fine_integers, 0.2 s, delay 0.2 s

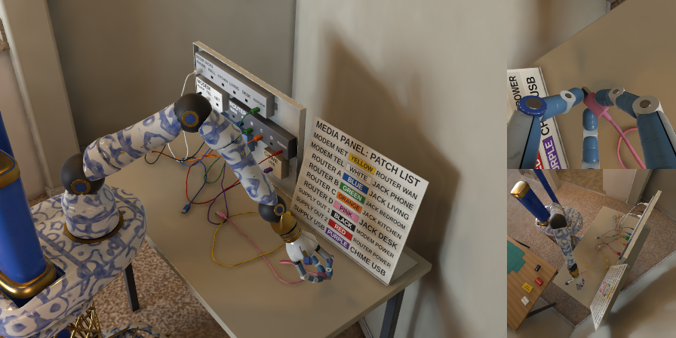R 398 -538 847, 23 -54 -81, -30 75 -59, 17, tips 0 -19 147, 13 6 144, -14 6 144. Base. Camera -569 -1078 2030, 62 50 -60, 63 -78 0
39757,-53806,84707,-5530,28158,-9069,1658,0,-1906,14695,1343,575,14401,-1395,602,14449,0,0,0

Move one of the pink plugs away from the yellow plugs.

40520,-57613,80877,-709,29675,-9630,111,0,-1905,14697,456,493,14035,-484,508,14027,16,-2,-1
